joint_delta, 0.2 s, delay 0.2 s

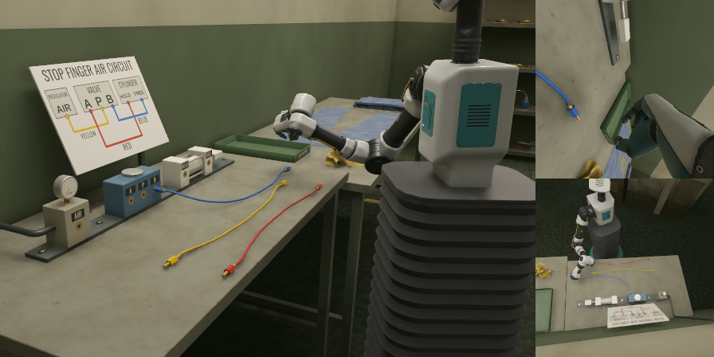R joints 14 33 109 -21 -99 0, 399 -532 126, -35 -67 -66, 90 -44 -3, 15, tips 15 26 124, 15 68 125, 7 43 74, -10 40 66, -21 39 59. Torso joints 333. Base. Camera 509 1259 557, -2 -95 -31, -100 1 3

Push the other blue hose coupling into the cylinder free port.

R481466475464541516499t500500500i500499500m500500500r500500500l500500500 B500500500
